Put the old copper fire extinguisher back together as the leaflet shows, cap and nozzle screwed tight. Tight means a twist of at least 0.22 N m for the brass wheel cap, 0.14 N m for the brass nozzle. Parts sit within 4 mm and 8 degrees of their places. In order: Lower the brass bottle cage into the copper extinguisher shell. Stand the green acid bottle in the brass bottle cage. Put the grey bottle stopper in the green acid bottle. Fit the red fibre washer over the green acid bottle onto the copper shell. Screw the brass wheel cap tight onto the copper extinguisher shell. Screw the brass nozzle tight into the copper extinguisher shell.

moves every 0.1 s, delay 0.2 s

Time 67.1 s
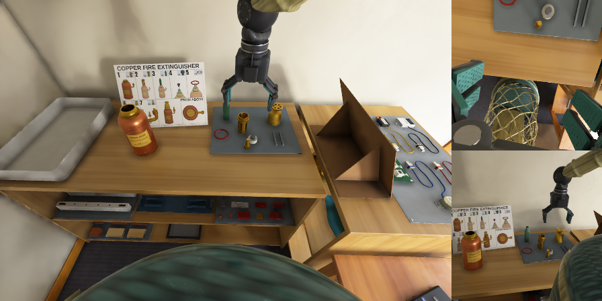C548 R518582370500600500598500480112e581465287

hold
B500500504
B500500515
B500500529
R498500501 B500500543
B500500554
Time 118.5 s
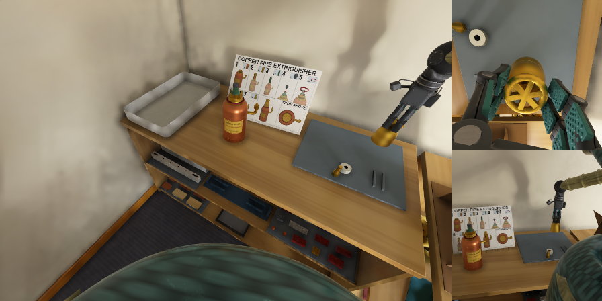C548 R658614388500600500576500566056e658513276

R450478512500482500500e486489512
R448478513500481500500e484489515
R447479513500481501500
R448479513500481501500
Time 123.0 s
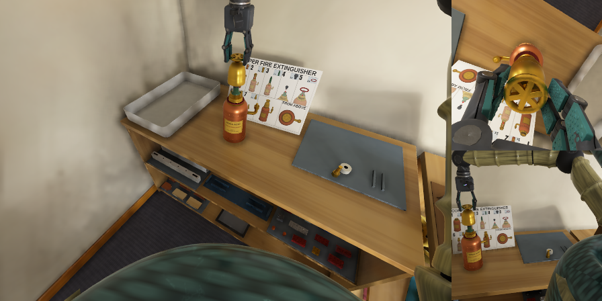C548 R512571424500600500407500537056e586506330

R500516500
R500505499
hold
R500498499
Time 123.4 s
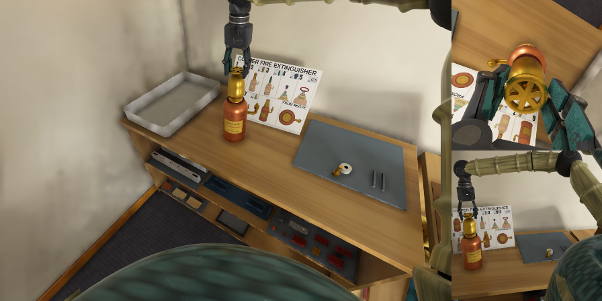C548 R512582424500600500407500537056e588510332

hold
R500499500
R499500500
R499502500
R500504500
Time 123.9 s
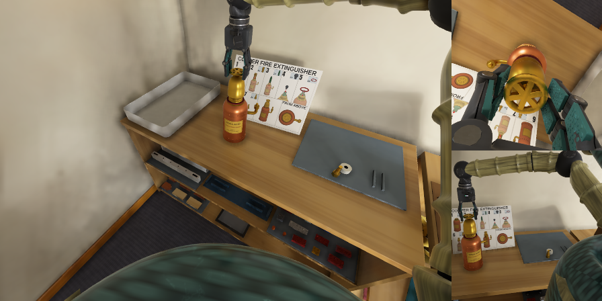C548 R512583424500600500407500537056e588510332

R500504500
R500503500
R499503500
R499503499
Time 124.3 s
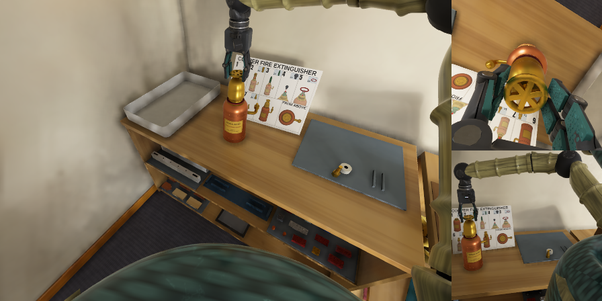C548 R512585424500600500407500537056e588511333

R500503499
hold
hold
R501502500500514500500
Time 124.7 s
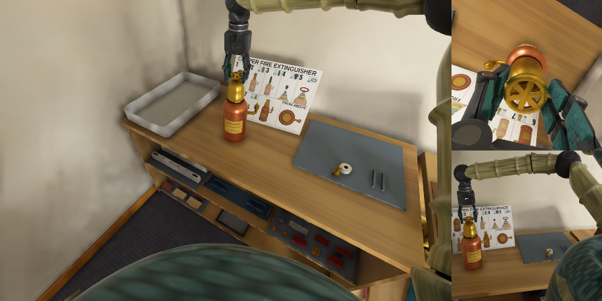C548 R512587424500600500407500537056e588511333

R501502501500531500500e495493497
R501503501500543500500
R501503501500550500500
R502504501500553499500e485485493
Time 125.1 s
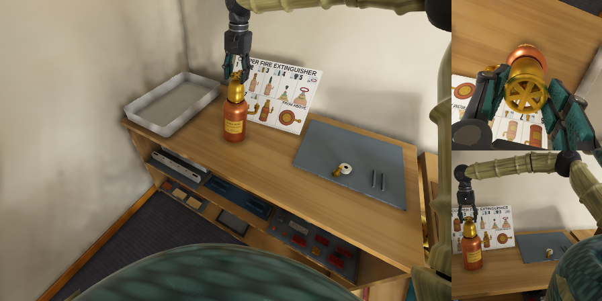C548 R512587424500600500417500556056e587510333

R502504501500554499500e484486494
R502504501500555499500e482485493
R503504501499555499500e480484493
R503504500499554499500e478484493
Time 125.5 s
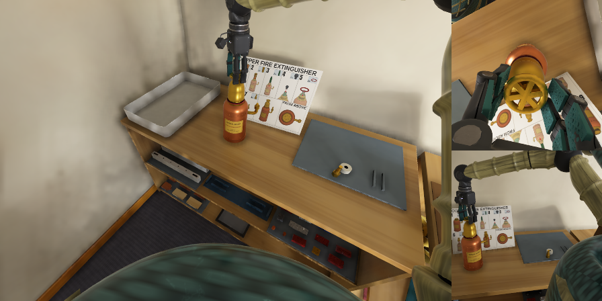C548 R512587425500600500480500598056e581503330

R503504500499554500500e478485492
R503504500500554499500e476486492
R503504500499554499500
R502504500500554499500
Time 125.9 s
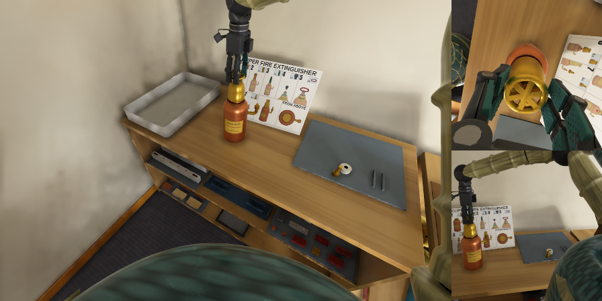C548 R512587425499600500558500582056e572496326

R502504500500555499500
R503504500500554499500
R503503500500554499500e470491492
R503503500499555498500
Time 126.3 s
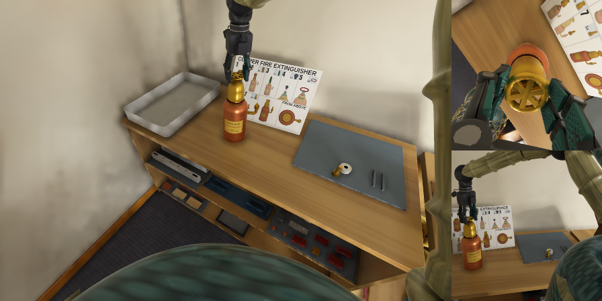C548 R512587425499600500599501514055e560490322

R504504499499554498500
R503504499499554498500
R503504499499554498500e469498494
R503504499499550498500e482500498
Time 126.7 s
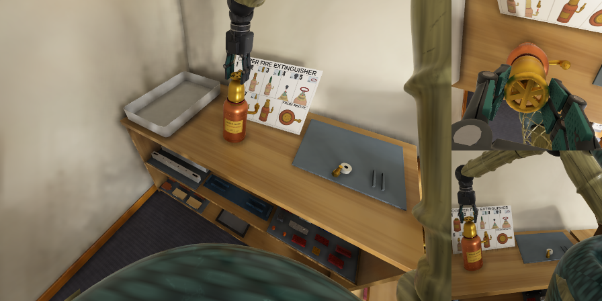C548 R513587425498600500579501438055e547486318

R503503498499547499500e492500500
R502504498499546499500e497501501
R501504498499545499500e497502502
R500504498499546500500e497502502
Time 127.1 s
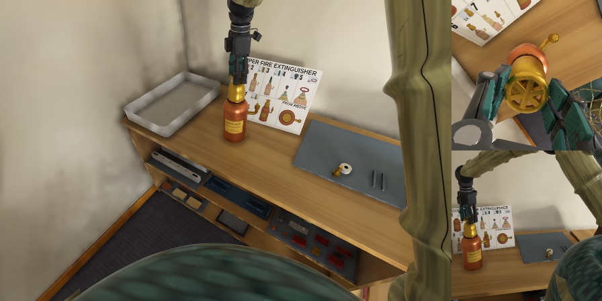C548 R513587425499600501523501403055e539485316

R501504499499545500500e500502502
R501504498499544500500e502502503
R501504498499542500500e501502502
R500505498499537500519e497502501
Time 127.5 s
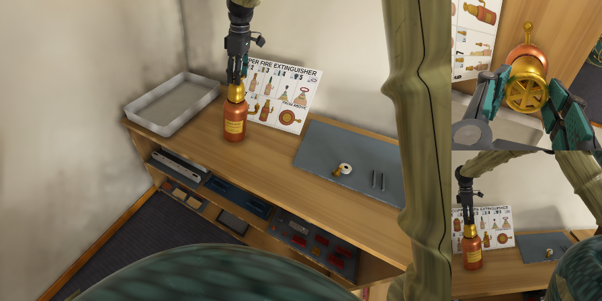C548 R513587424500600501449501414055e539485315

R500505499499526500500e497502502
R500503500499513500500
R500500500500505500500
hold
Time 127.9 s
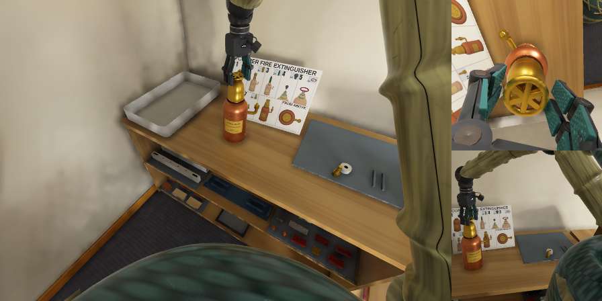C548 R512588424500600500413500452073e538485316

hold
hold
hold
hold
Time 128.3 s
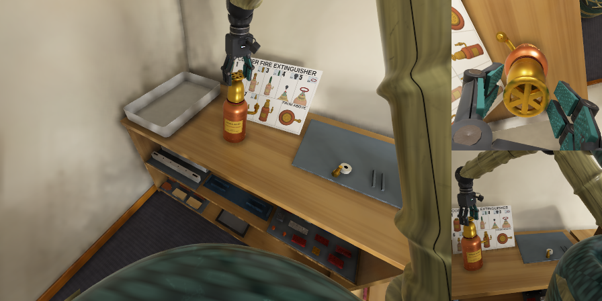C548 R512588424500600500410500455074e537485316

R500500500500486500500
R500500500500470500500
R501500500500459500500e527503507
R500499500500452500500
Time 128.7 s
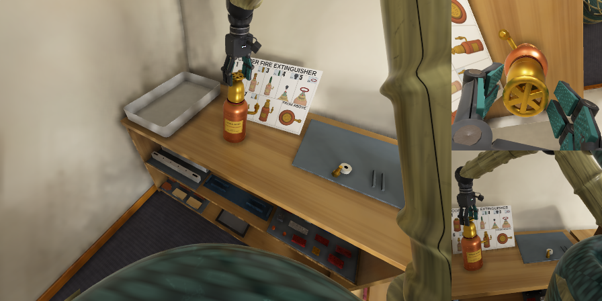C548 R513588424500600500418500443074e539485316

R500498500500449500500
R499499500500449500500e532508509
R499500500499449500500
R500500500499449501500
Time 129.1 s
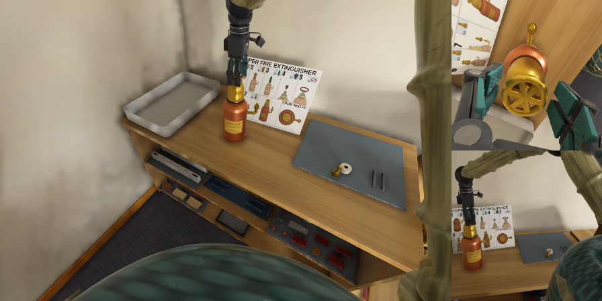C548 R513588424500600500476501403074e550486319

R500499500500449501500e530511509
R500499500500449500500
R500500500500449500500
R499500500500449500500e525515509
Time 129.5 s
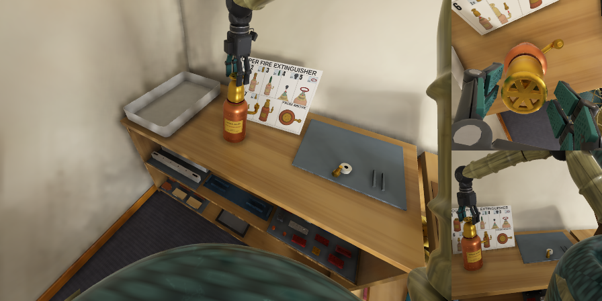C548 R513588424500600500552500414074e564491323

R499499500500449501500
R500500500500450501500
R500500500500449500500e520517509
R499500500500449500500
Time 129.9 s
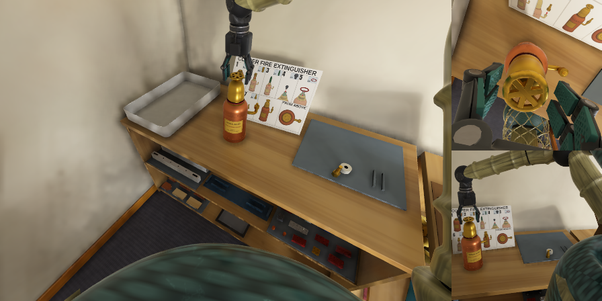C548 R513588424500600500597500475074e574497327

R500499500500449500500
R500499500500449500500e517518508
R499500500500449500500
R500500500500449500500
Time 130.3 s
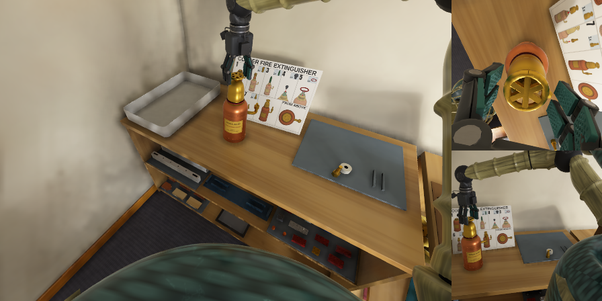C548 R513587424500600500586500550074e582504330

R500500500500449500500e513517507
R499499499500449500500
R500500500500449500500e511517506
R499500500500450501500
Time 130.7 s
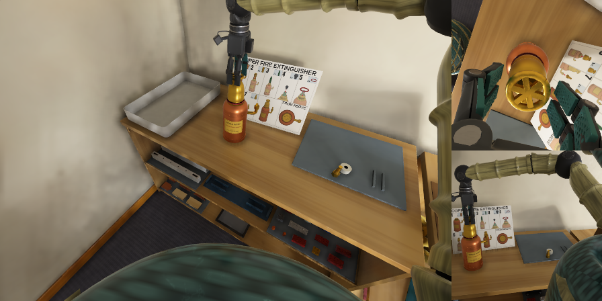C548 R513588424500600500526500596074e588512333

R499500500500456500500
R500499500500465500500e505511504
R500499500500481500500
R500500500500494500500
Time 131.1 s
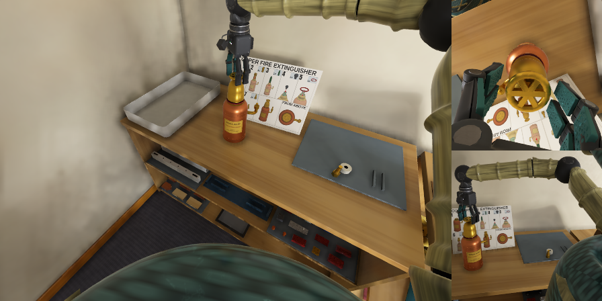C548 R512587424500600500458500591074e592518335

hold
R499500500500500500471
hold
hold
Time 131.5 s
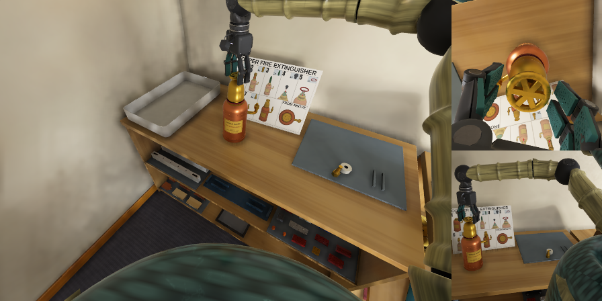C548 R513587424500600500448500586074e593519336

hold
R500501499500503500500
R501501498500515500500
R501501499500530500500e497492497
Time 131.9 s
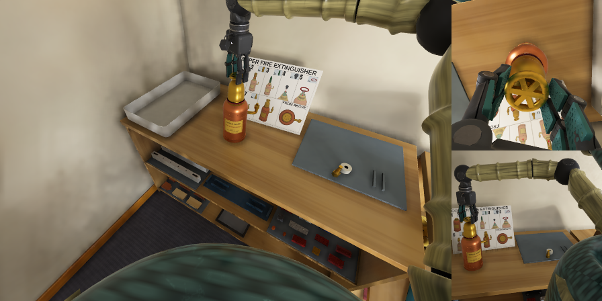C548 R512587425500600500449500586055e593519336

R501501499500543500500
R501501499499551500500e492485495
R501501499499555499500
R501501499499555499500e488484494
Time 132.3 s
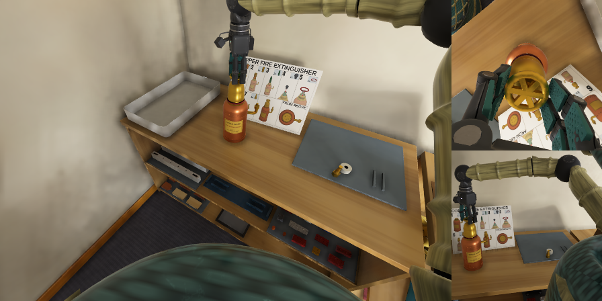C548 R513587425499600500496500600055e591516335

R501501499499555499500
R501501499499556500500e486483493
R501501499499556499500
R502501499499555499500e484483493
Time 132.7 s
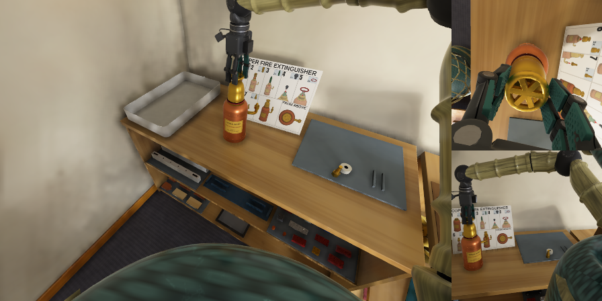C548 R512587425500600500571500571055e586509332

R501501499500555499500
R501501499500555499500e480483492
R501501499500555499500
R501501499499556499500e475483491
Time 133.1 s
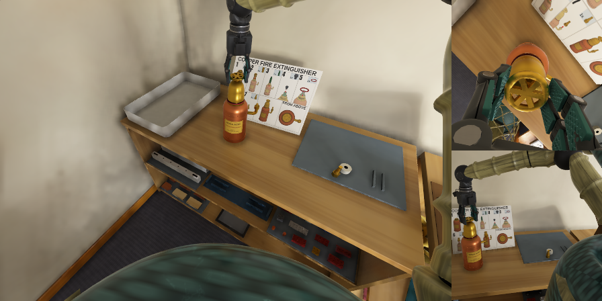C548 R512588425499600500600501496055e579501329

R501501499499556499500
R501502499499556498500e472486492
R501502499499555498500
R502502499499555499500
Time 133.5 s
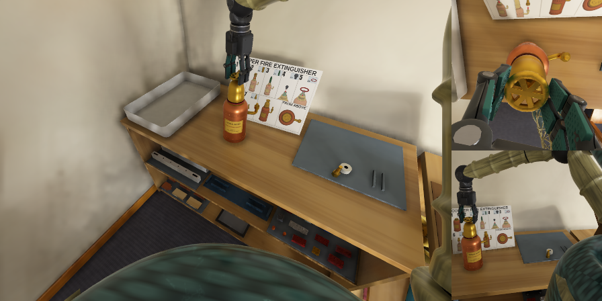C548 R512587425499600500564501423055e570494325

R502502499499556499500e468489492
R502502499499556499500
R502502499499556499500e467493492
R502502499499554499500
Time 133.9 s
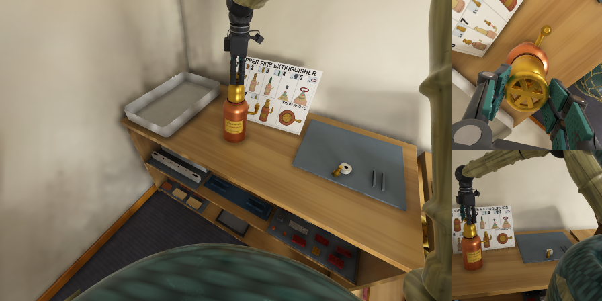C548 R512587425499600501487501401055e557488321

R502502499499547499500
R501502499499538499519
R501502499499524499500e486500498
R501500500500511500500
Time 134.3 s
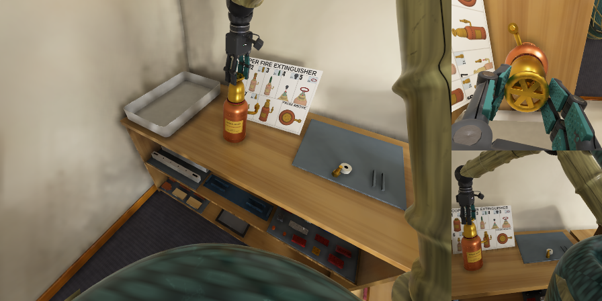C548 R512587425500600500423500436056e544485317

R501499501500504500500
hold
R498500500
hold
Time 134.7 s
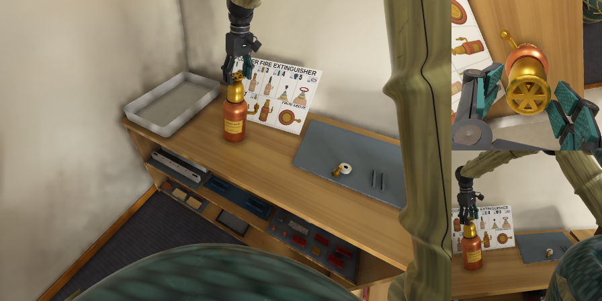C548 R513588425500600500414500449074e540485317

R500500499500498500500
R501500499500486500500
R500500500500472500500
R501500500500461500500
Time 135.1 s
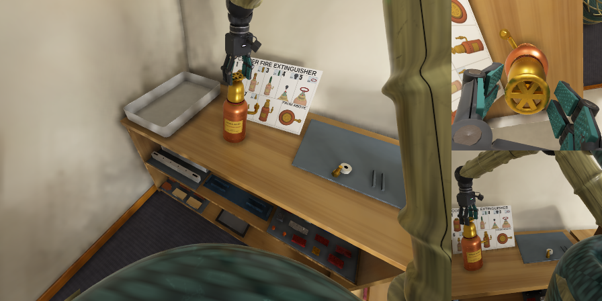C548 R512588424500600500416500446074e540486317

R500500500500453500500e530504507
R500499500500450501500
R500499500500450501500
R500500500500449500500e530510509
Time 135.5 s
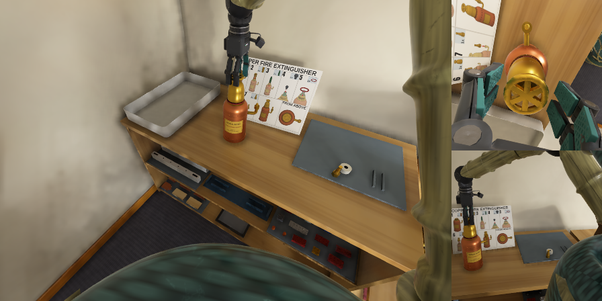C548 R513588424500600500464500407074e549487319

R499500499500449500500
R500500500500449500500
R500500500500450500500e526514509
R499500500500450501500
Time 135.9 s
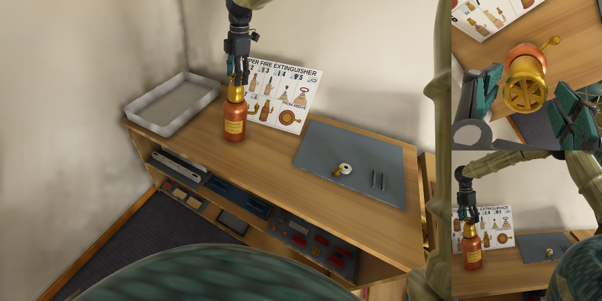C548 R513588424500600500539500408074e562491322

R500500500500449501500
R500500500500449500500e522516509
R499500499500450500500
R499500500500450500500
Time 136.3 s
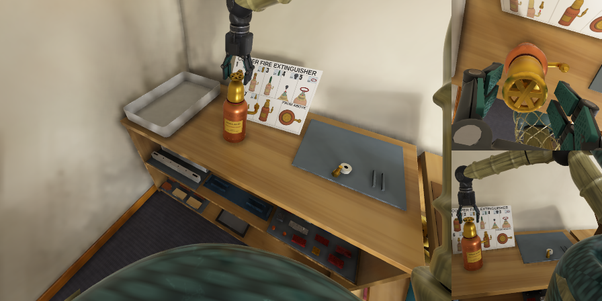C548 R513588424500600500592500461074e572496326

R500500500500450500500e518517508
R499500500500450500500
R500500500500450500500e516518508
R500500500500449500500
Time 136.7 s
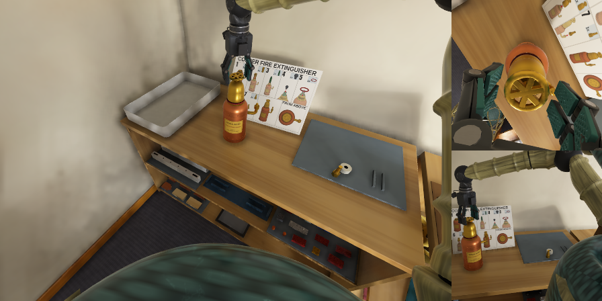C548 R513588424500600500593500536074e581503330

R500500500500450500500
R500500500500449500500e512517507
R499500499500449500500
R500500500500449500500e511517506
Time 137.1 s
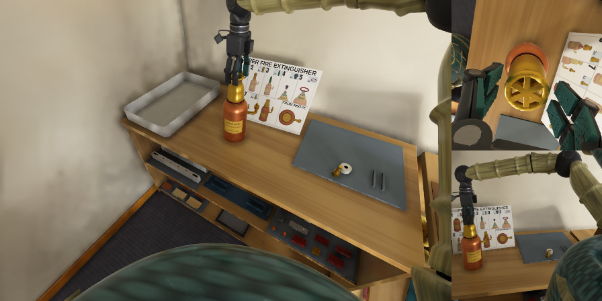C548 R513588425500600500542500591074e587510333

R500500500500451500500
R500500500500458500500
R499500500500466500500e506511504
R499500499500480500500
